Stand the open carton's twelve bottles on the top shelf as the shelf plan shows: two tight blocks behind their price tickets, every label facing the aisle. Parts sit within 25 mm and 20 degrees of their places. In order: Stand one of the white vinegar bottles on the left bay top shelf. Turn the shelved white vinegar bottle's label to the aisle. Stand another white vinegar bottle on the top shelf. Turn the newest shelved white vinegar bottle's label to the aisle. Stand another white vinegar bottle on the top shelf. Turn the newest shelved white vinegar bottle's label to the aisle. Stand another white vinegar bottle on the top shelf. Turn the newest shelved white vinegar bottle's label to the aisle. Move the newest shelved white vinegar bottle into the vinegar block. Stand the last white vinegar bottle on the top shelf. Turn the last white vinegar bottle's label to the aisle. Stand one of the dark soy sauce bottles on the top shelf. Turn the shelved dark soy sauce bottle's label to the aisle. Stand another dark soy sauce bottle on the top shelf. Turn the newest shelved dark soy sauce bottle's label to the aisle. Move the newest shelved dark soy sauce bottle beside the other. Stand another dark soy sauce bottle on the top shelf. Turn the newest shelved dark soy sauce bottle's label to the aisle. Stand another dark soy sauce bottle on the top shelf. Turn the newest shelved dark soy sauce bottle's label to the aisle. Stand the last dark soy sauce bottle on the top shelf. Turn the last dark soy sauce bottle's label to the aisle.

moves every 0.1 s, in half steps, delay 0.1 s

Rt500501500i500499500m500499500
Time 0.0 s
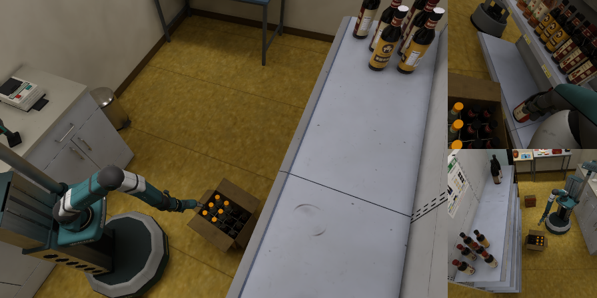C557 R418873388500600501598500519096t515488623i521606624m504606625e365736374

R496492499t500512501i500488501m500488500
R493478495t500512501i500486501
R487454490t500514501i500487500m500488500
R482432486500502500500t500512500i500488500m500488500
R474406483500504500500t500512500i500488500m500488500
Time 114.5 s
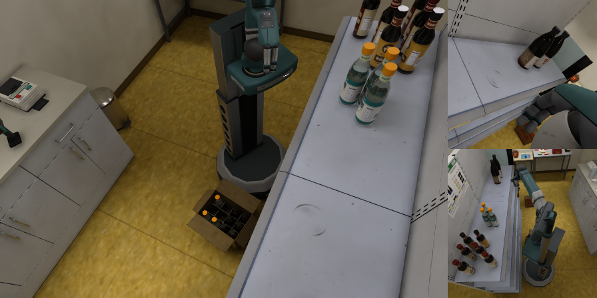C557 R518637409500600505499505400054t515513624i521581625m504581625e515622516

R500518500e500518500
R500526500e500528500
R500534500e500536500
R500542500e500542500
R500548500e499544502
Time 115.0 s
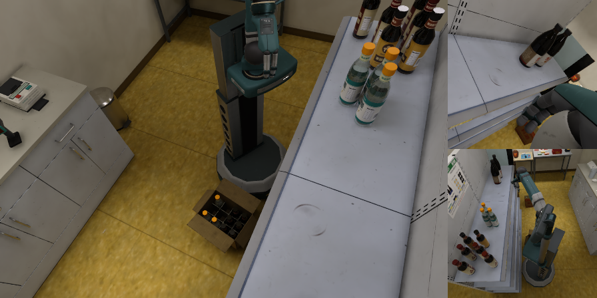C557 R518642409500600505499505400054t515513624i521581625m504581625e515627516

R500552500e500544504
R500550500e500544504
R500546500e499544502
R500542500e500544500
R500542500e500544500
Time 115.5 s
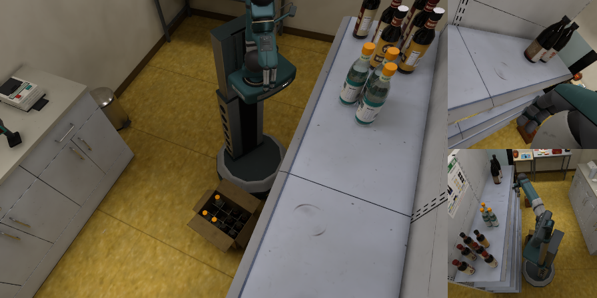C557 R518657410500600505499505400054t515513624i521581625m504581625e515641517

R500544500e500544500
R500546500e500544500
R500542500e500544500
R498544499e500544500
R498542499e501544498
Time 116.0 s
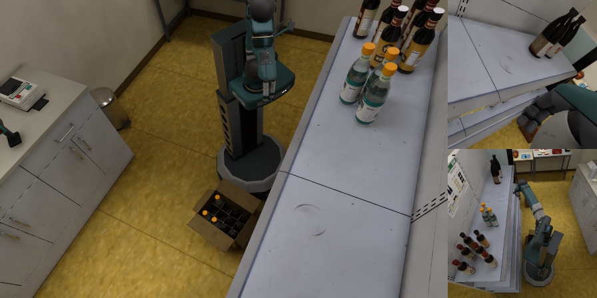C557 R518668410500600505499505400054t515513624i521581625m504581625e515653517

R500544500e500544500
R500544500e500544500
R500542500e500544500
R500542500e500544500
R500544500e500544500
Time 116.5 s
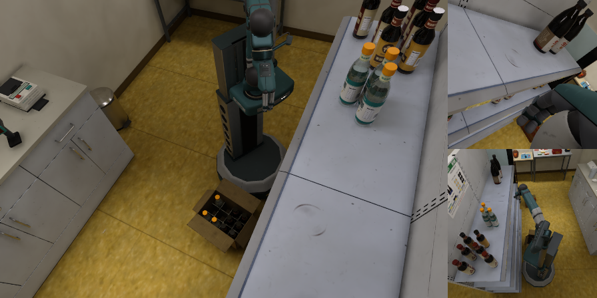C557 R518680409500600505499505400054t515513624i521581625m504581625e515664516

R500544500e500544500
R500542500e500544500
R500544500e500544500
R500544500e500544500
R500542500e500544500
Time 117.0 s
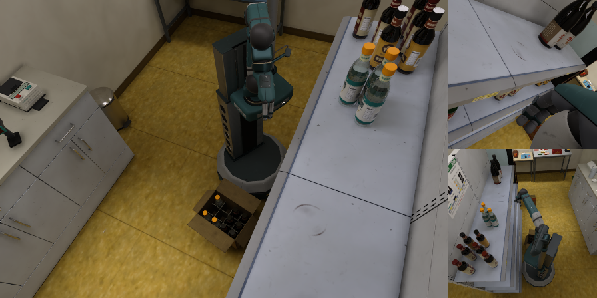C557 R518691409500600505499505400054t515513624i521581625m504581625e515676517

R500542500e500544500
R500546500e500544500
R500544500e500544500
R500536500e500544496
R500526500e500540494
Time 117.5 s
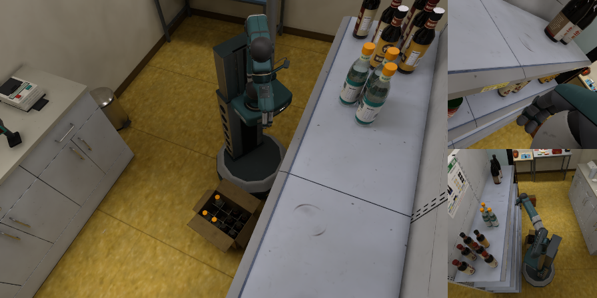C557 R518703410500600505499505400054t515513624i521581625m504581625e515688516

R500518500e500526496
R500510500
hold
hold
hold
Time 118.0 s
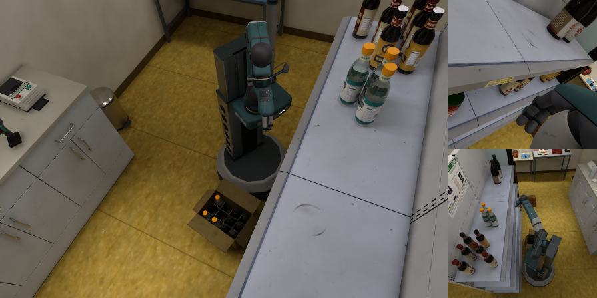C557 R518706409500600505499505400054t515513624i521581625m504581625e515691516

R491522501500502500500t500502500i500498500m500498500
R481546499500506500500t500505500i500495500m500495500
R468580498502510501500
R456612497503512499500i500498500m500499500
R449632499502514501500t501513498i500492499m500496499
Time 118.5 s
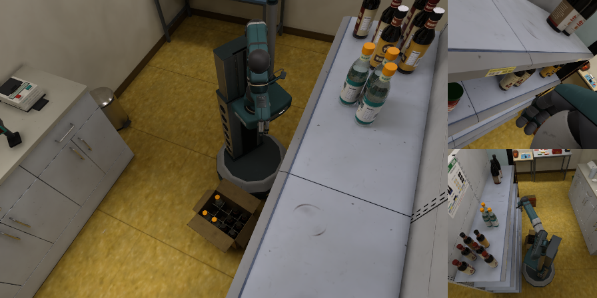C557 R513718409500600506495506400045t515517625i521577625m504577625e516691520

R444640501502514501500t500504500i500497500m500499500
R443644503502516501500t500498500i500501500
R442646505503516499500
R441644507502516501500
R441644509502516501500
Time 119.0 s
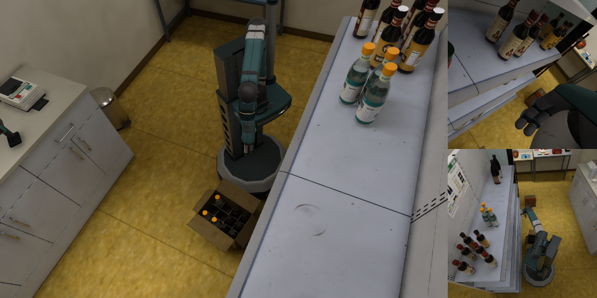C557 R501752410502600508482508402041t515519624i521575625m504576625e517692522

R440644510504516501500
R440644510504514501500
R441646513502514501500
R442646516502516501500
R442644516503516499500
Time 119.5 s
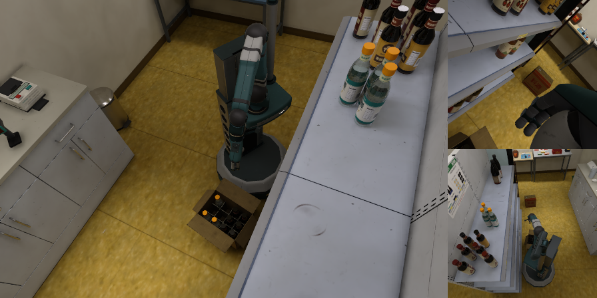C557 R486793413504599511468512406043t515518624i521576625m504576625e513691504

R441644518502516501500
R441644518502516501500
R442646520502516501500
R444646523502516501500
R445646525502516501500
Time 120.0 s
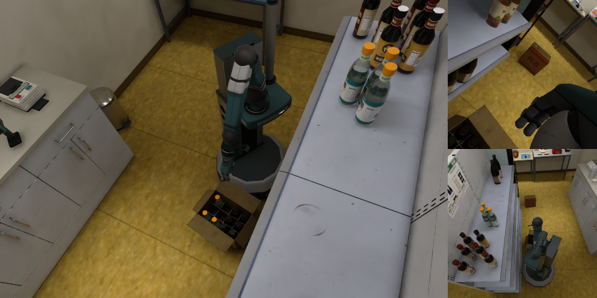C557 R472831418507599513455515412043t515518624i521576625m504576625e497700474

R447646526502516501500
R447646526502516501500
R446646528502516501500
R448646529502516501500
R449646531502514501500
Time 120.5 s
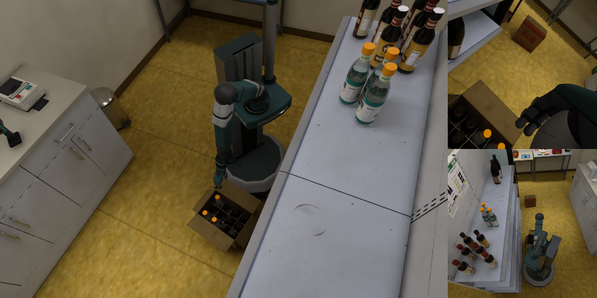C557 R461865424510599514444517419043t515518624i521576625m504576625e478722455

R451646532502514501500
R450646534500516500500
R452646535500516500500
R453646537501516498500
R455644536503514499500
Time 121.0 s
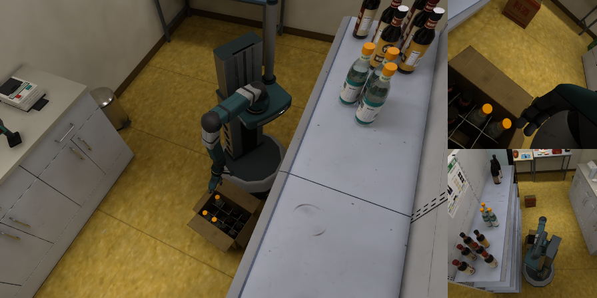C557 R448907433514598514433520429043t515518624i521576625m504576625e456765449

R461640532500512500500
R471634525500510500500
R483624517
R490608509499502502500
R496580505
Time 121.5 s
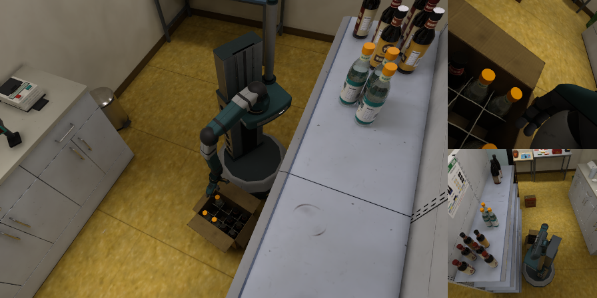C557 R441939439516598515427522435043t515518624i521576625m504576625e453793454

R497552501
R498526499
hold
hold
R500500500
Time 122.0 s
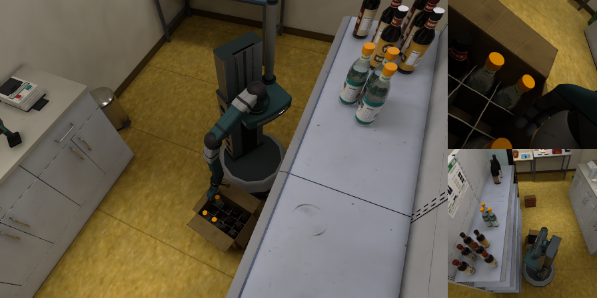C557 R441951439515598514427521435043t515518624i521576625m504576625e455805457

R500502500500502500500
R500512500498506499500
R500522500495512496500
R502528501495512496500
R502530501497508497500
R500528500498504499500
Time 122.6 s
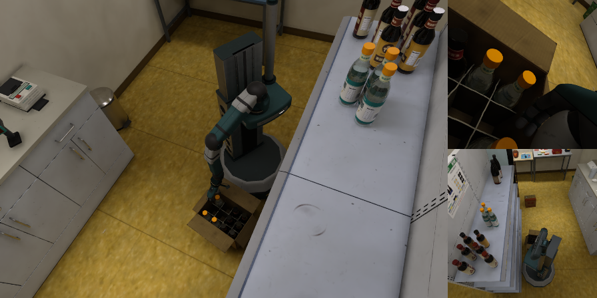C557 R441955439518598511423521440043t515518624i521576625m504576625e456810458

R500526500
R500520500
R500516500
hold
hold
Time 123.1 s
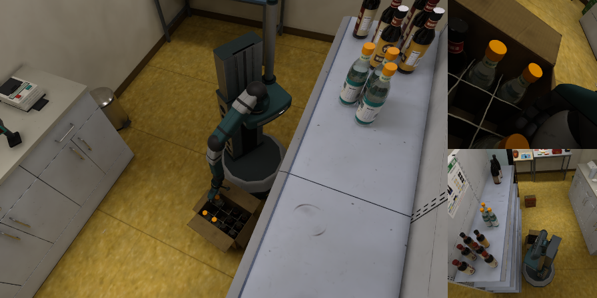C557 R441961439519598510422521441044t515517624i521576625m504576625e459816460

Rt500501500
hold
Ri500494500m500495500
Ri500488500m500489500
Rt500501500i500488500m500489500
Ri500495500m500495500
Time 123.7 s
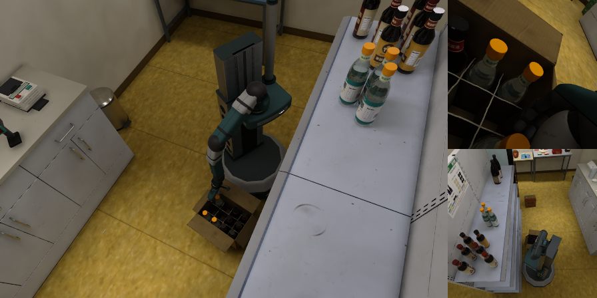C557 R441961439519598510422521441034t515517624i521566625m504567625e458816460

Rt501509499i500500499m500503500
Rt501521496i500495497m500500498
Rt502530492i500487495m501495497
Rt502522494m501495498
Rt502523493i499482494m500492498
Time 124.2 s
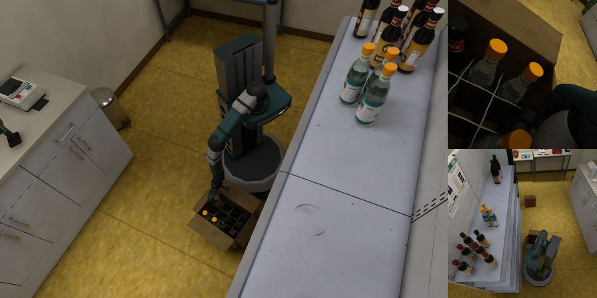C557 R441961439519598510422521441026t516525623i522566624m504567624e458816460

R501500503t502523493m500491498
R502500505t501519495i499485496m500493499
hold
R501500503
hold
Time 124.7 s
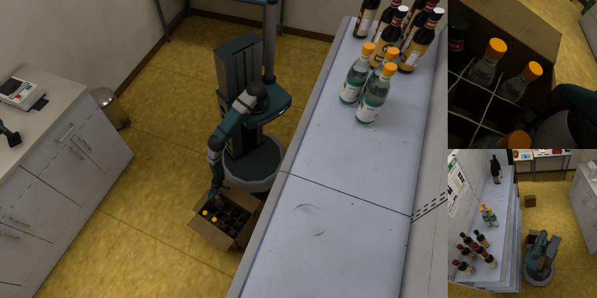C557 R441961440518598510422520441026t515524624i521564625m504565625e458816460

R502496501
R502482501
R500462500t502523494i499485495
R497432497t503525492i499483494m501492497
R499404497t503528491i499481493m501491496
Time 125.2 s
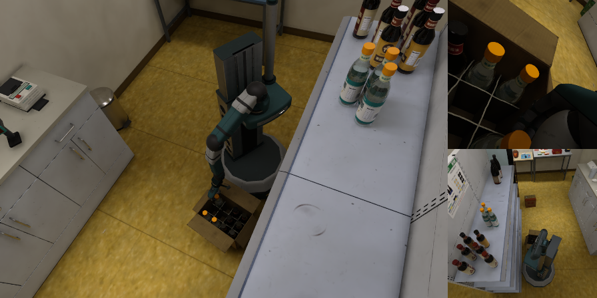C557 R442954440518598509422520441026t515525624i522565625m504566625e456809458

R498388499t504529490i498479492m500490496
R500384500
R500382500
R501382498
R501384498
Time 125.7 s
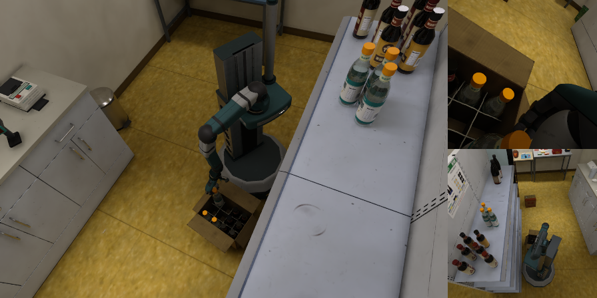C557 R441925440518598509422520441025t516525624i520565625m503566625e451780454

R500384500
R500384500
R498384499
R499386497
R496384494
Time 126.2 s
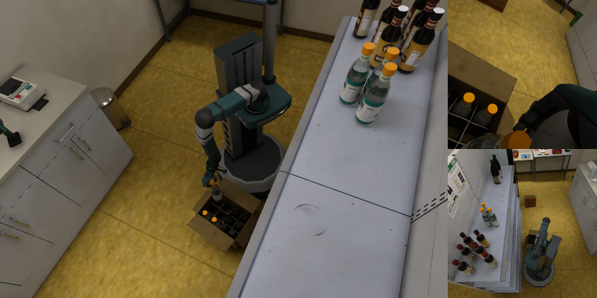C557 R441896440518598509422520441025t516525624i520565625m503566625e454750456

R484382485
R472380474
R465380464t502528490
R462382461
R468400468
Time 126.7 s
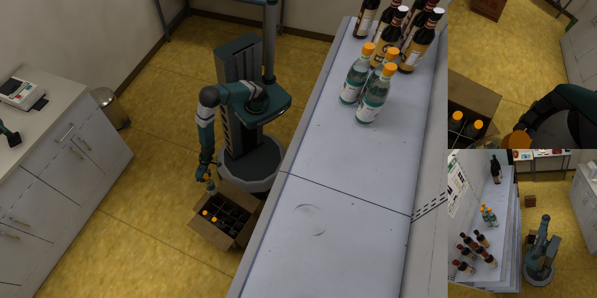C557 R436868434518598509422520441025t516525624i520565625m503566625e462728463

R477428478
R487460489
R495484496
hold
hold
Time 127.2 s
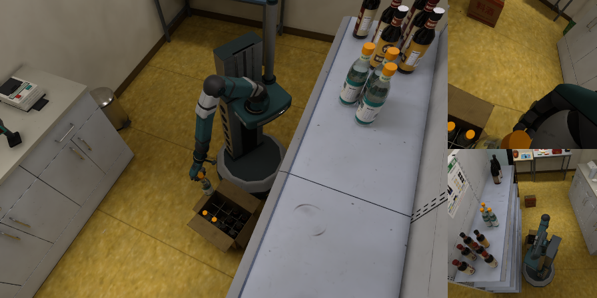C557 R431856431519598510422521441025t516525624i520565625m503566625e468718468

hold
Rt501528490m501490495
hold
hold
hold
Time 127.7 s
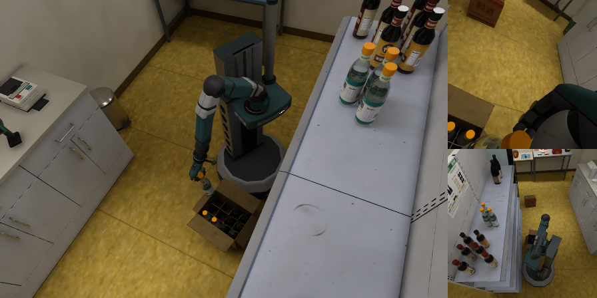C557 R431856430519598510422521441025t515525624i520565625m503566625e468718468

hold
hold
hold
hold
hold
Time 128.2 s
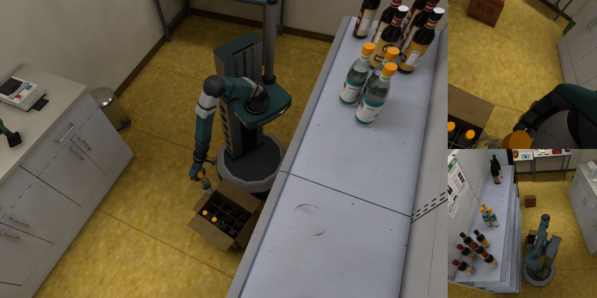C557 R431856430519598510422521441025t514525624i520565625m503566625e468718468

R500490500
R500480500e501484503
R500470500e502472501
R500464500e500466500
R499458502e501460503
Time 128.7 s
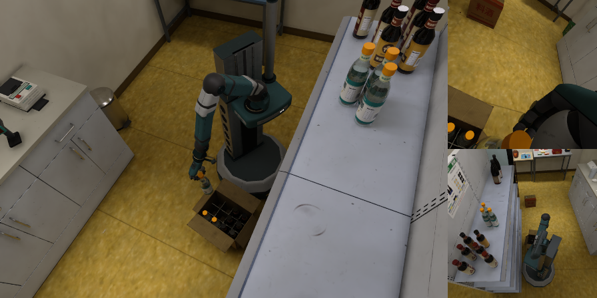C557 R431852430519598510422521441025t514525624i520565625m503566625e468713468

R499448502e505452504
R500440500e508446507
R500446500e505450504
R500450500e503452503
R499452502e501454503
